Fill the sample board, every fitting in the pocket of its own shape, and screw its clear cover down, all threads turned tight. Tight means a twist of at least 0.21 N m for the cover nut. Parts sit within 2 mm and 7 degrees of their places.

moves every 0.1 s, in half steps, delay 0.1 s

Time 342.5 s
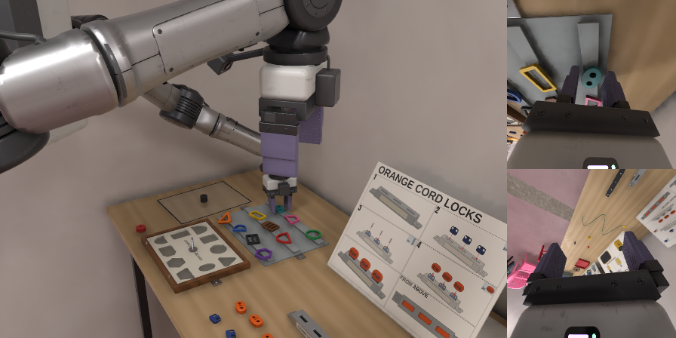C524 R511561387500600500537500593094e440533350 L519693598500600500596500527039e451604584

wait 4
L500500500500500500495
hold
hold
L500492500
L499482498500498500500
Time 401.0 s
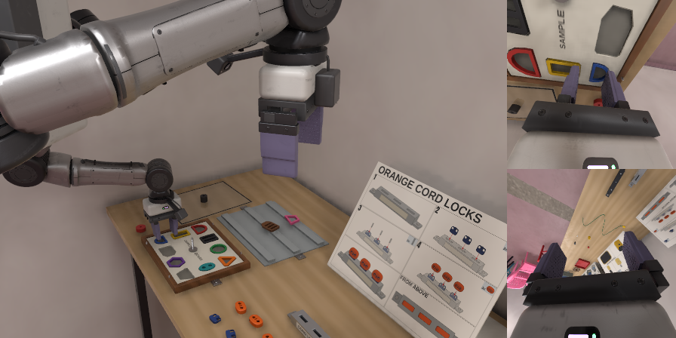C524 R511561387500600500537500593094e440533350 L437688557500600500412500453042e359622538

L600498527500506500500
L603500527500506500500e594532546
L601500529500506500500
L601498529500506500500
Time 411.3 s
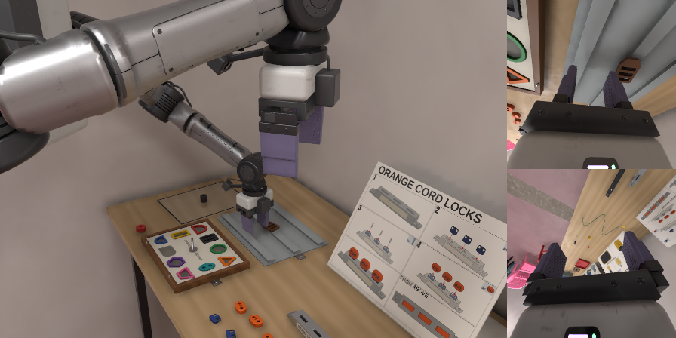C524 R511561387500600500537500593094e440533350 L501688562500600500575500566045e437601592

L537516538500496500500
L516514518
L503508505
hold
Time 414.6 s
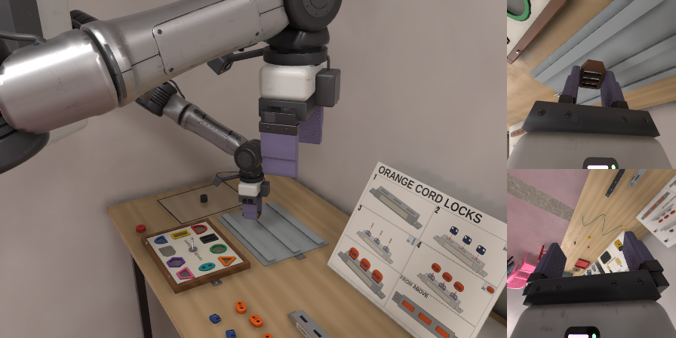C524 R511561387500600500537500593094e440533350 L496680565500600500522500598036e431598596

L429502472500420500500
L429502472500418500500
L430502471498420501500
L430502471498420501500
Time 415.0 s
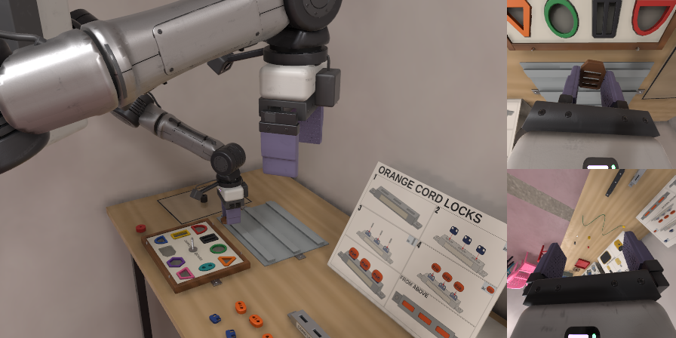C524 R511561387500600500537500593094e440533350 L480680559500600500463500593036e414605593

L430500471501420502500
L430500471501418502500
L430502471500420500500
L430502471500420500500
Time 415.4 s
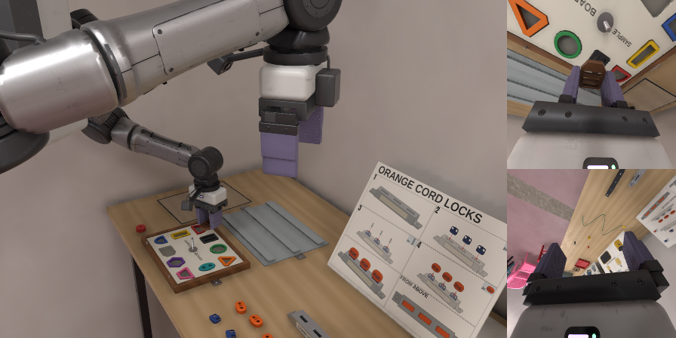C524 R511560387500600500537500593094e440533350 L465680553500600500417500555036e395613584

L430500471500420500500
L431500473500420500500
L431504473500420500500
L430516471501422502500
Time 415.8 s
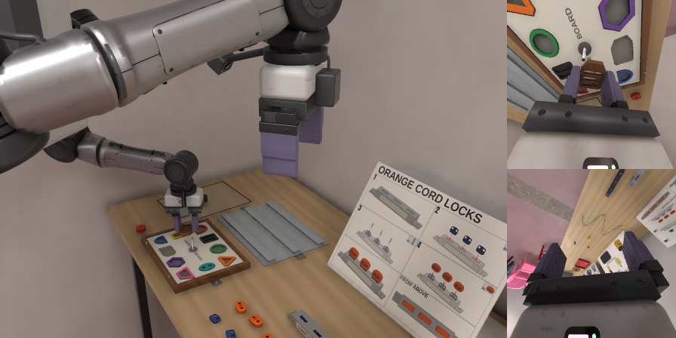C524 R511561387500600500537500593094e440533350 L450680547500600499400500498036e374618566

L436528472501426502500e431506397
L454540481502448499500e458502424
L476546490502472499500e483504456
L493532497500490500500e498506480
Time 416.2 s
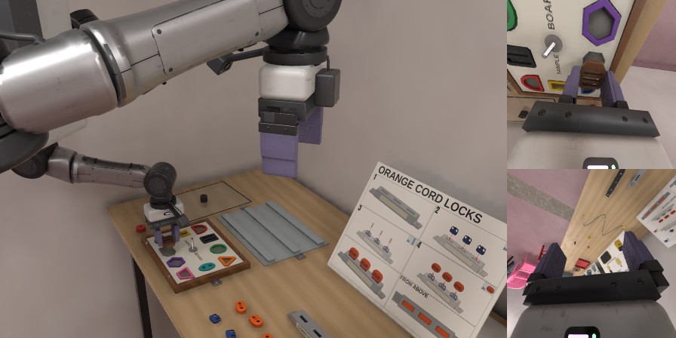C524 R511561387500600500537500593094e440533350 L438687542500600500411500454036e360620546

L500516500e503504493
L500506500e502502499
L500504500
hold
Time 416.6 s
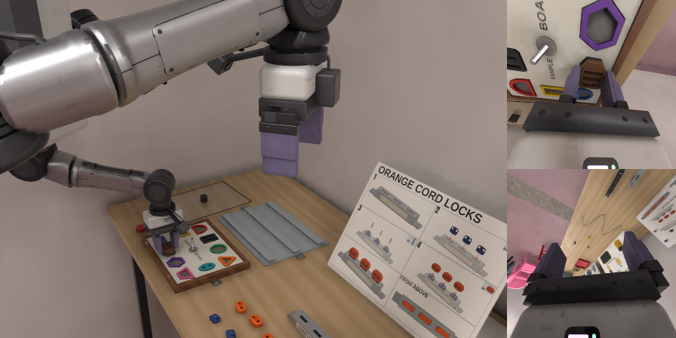C524 R511561387500600500537500593094e440533350 L438690542500600500412500452036e360621543

hold
L500500500
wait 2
L500504503
L499508506
L501506504
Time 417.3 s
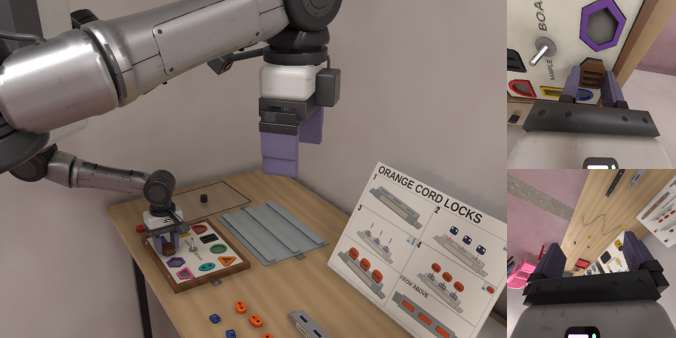C524 R511561387500600500537500593094e440533350 L438691542500600500412500452036e360621543

L500506503
L500506500
L500508500
L500506500
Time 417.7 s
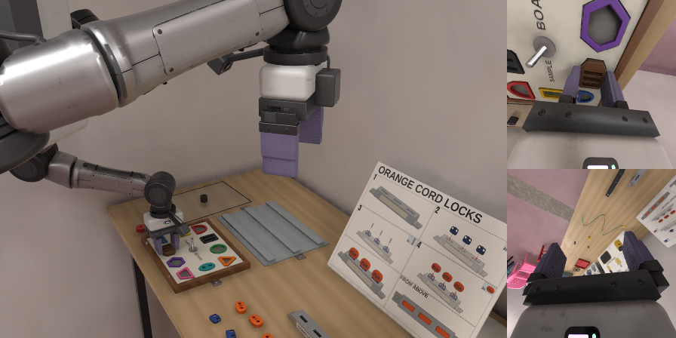C524 R511561387500600500537500593094e440533350 L438693543500600500412500452036e360621543

L500504500500502500510
L500502500500502500503
hold
hold
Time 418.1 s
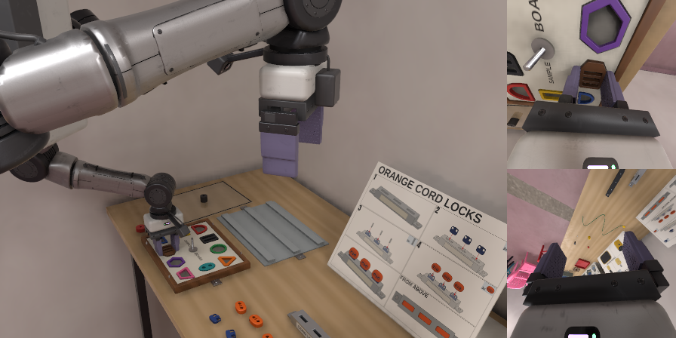C524 R511561387500600500537500593094e440533350 L438693543500600500412500453036e361621543

hold
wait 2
L500494500
L502484503500498500506
L504468517500496500500
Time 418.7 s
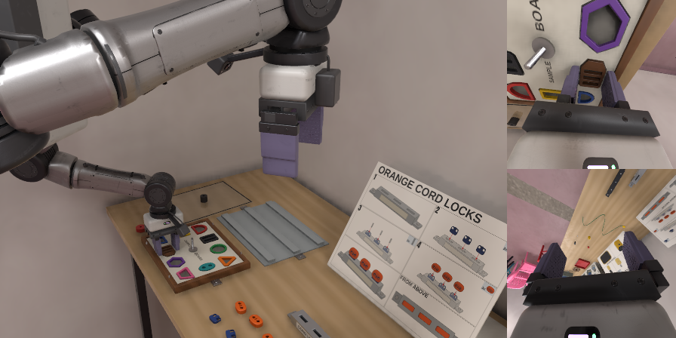C524 R511561387500600500537500593094e440533350 L438692543500600500412500453039e360621543

L507458534500494500500
L516466567500488500500e509492537
L523482594500482500500e522498545
L528494608500480500500e530500545
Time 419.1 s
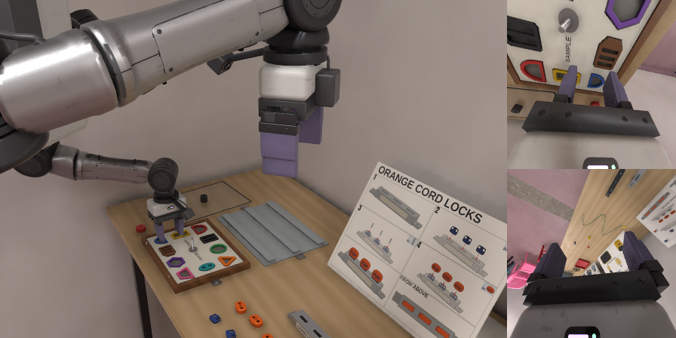C524 R511560387500600500537500593094e440533350 L440685553500600500415500447044e361620548

L527498606500478500500e533502543
L527500606502478499500e536502543
L526500609502480499500
L526498609500480500500
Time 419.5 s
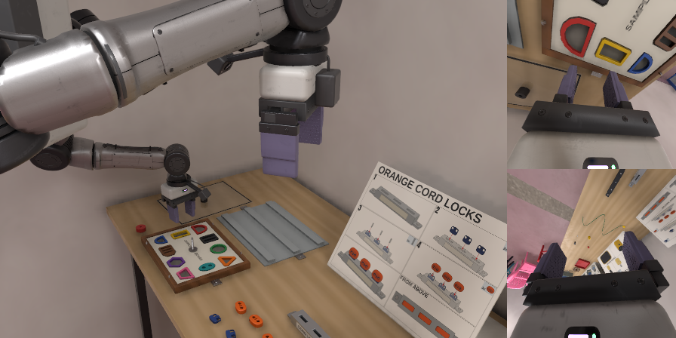C524 R511561387500600500537500593094e440533350 L446685576500600500425500434044e368620557

L526498609500480500500
L527500606501478502500
L525500607503478500500
L527502606502480499500e555492547
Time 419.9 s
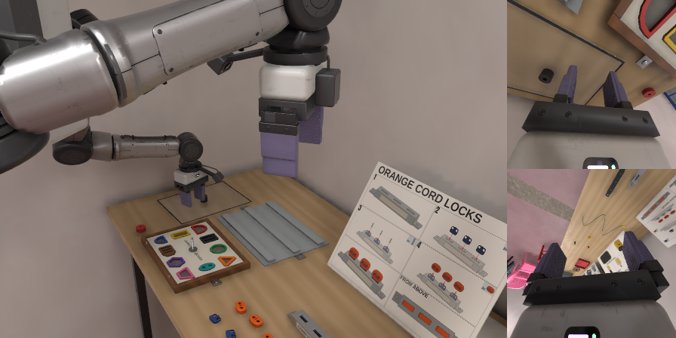C524 R511561387500600500537500593094e440533350 L452685600500600500437499423044e378621566

L525506600500482500500
L518514578500486500500
L511522546502490499500
L502520520
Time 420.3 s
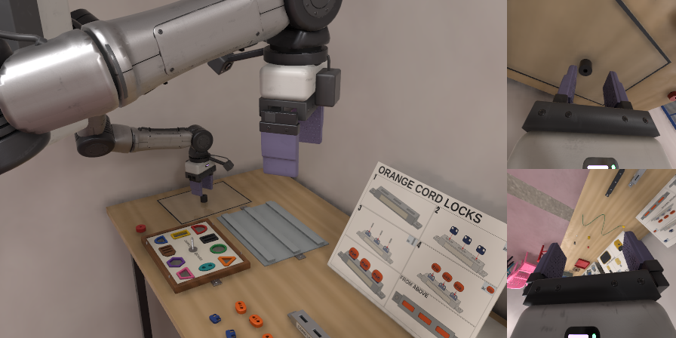C524 R511561388500600500537500593094e440533350 L457687619500600499447499416044e390619575

L500512507
L501504502501500502500
hold
hold
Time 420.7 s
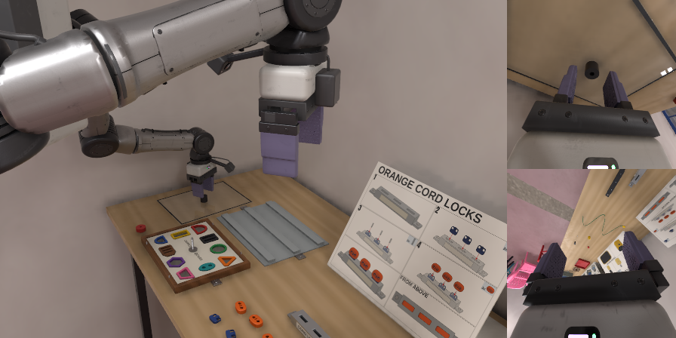C524 R511561387500600500537500593094e440533350 L457689620500600500448500415044e393620575

hold
hold
L499512498
L499524498
L500528497
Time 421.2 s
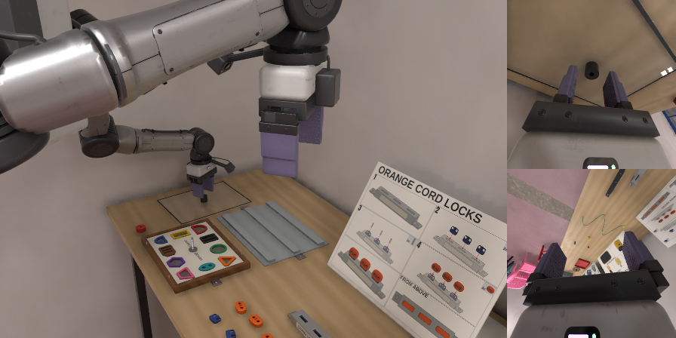C524 R511561388500600500537500593094e440533350 L457690620500600500448500415044e393620575

L502522499500500500485
L500514500
L500508500
hold
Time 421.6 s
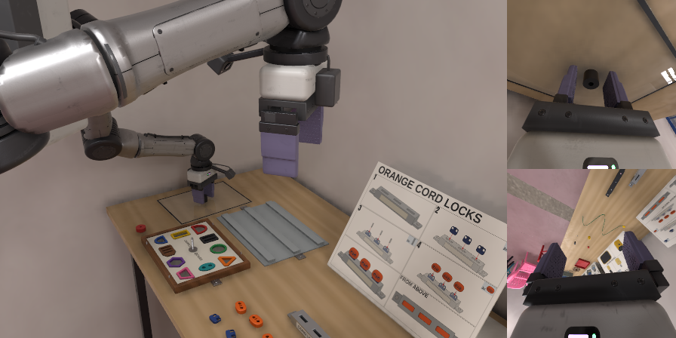C524 R511561387500600500537500593094e440533350 L457695620500600500448500415040e395621574

L500502500
L500500500500500500485
hold
L500500500
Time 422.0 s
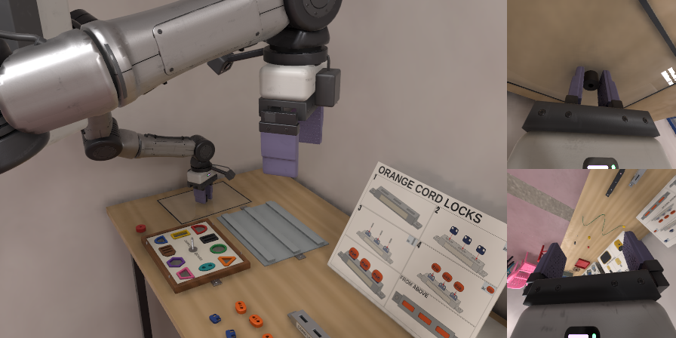C524 R511561387500600500537500593094e440533350 L457695620500600500448500415022e396621574

hold
hold
L500500500500500500490
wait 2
L500494500
L500486500
L500474500
